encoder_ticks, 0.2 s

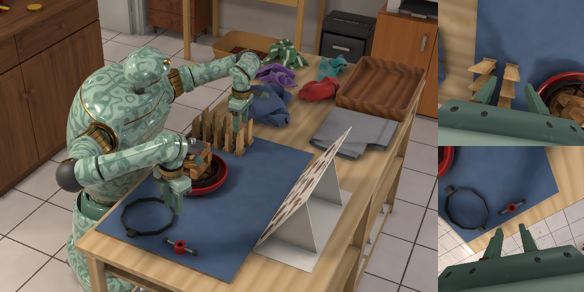R joints 150 60 -105 92 -121 138 -92, 536 -371 191, 0 1 -100, 95 -30 0, 34. L joints 125 45 -76 116 -121 136 24, 480 187 137, 0 1 -100, 0 -100 -1, 60. Torso joints 118. Base. Camera 1235 -1454 1297, -37 73 -57, 89 46 1
3760,2729,849,3100,666,3613,1007,34,3469,2560,1178,3364,667,3590,2321,60,118,0,0,2048

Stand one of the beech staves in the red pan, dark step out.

3759,2729,849,3099,666,3613,1007,34,3447,2565,1177,3376,659,3574,2333,60,118,0,0,2048
